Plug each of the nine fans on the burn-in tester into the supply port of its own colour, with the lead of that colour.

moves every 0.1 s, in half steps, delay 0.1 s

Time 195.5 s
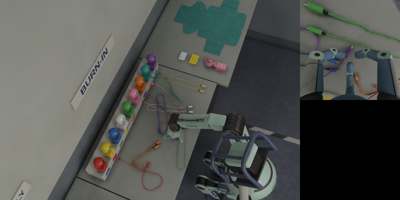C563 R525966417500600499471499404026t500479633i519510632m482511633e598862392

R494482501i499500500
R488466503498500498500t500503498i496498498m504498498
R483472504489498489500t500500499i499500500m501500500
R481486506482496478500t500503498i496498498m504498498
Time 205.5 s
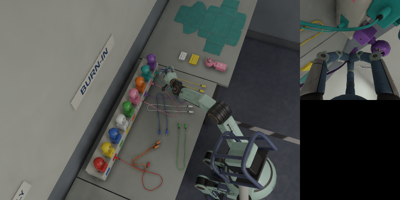C563 R511942534461536585478407530001t500491633i505503631m492506633e584878420

R485512525495500510500t500507495i493496495m510493492
hold
hold
hold
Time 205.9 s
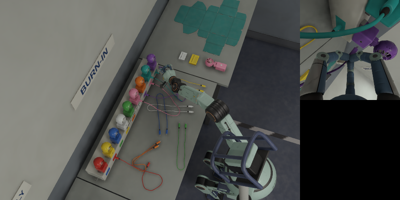C563 R510943536461537584480407531001t500491633i505503631m492506633e582880422

hold
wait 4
R494500501
R486500503500498502500
R481502504
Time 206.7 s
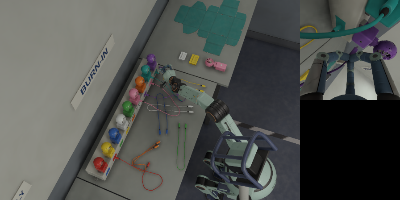C563 R508943536460536584481407531001t500491633i505503631m492506633e582881423

R483502504498498502500
R489500507
R493498509500500500500
R495500512
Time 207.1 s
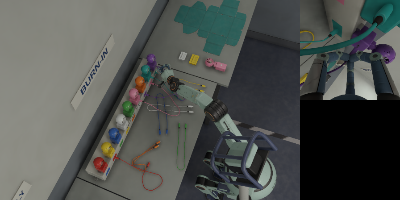C563 R506943538459537584481407532001t500491633i505503631m492506633e581883424

R495502510
R493500505
R492498501
R490498501
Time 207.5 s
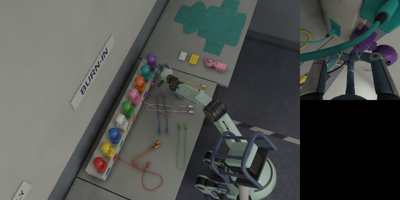C563 R505943539459537584481407532001t500491633i505503631m492506633e580884425

R488500503t500508494i492495494m511492491
R485502505t500509493i491495493m512491489
R483502506t500511492i490494492m513491488
R483502506t500511493
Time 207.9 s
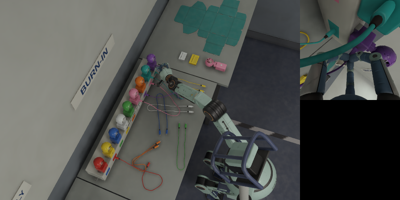C563 R503943540460537584481407532001t500490633i505502630m492505633e579885426

R481500506
hold
hold
R494502503
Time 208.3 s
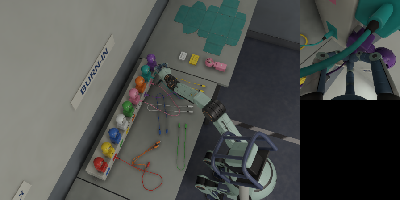C563 R502943540459537584481407532001t500490633i504502630m491505633e579886426

R498502500
R504500498
R506500497
Rt500509493i492495494m512492490
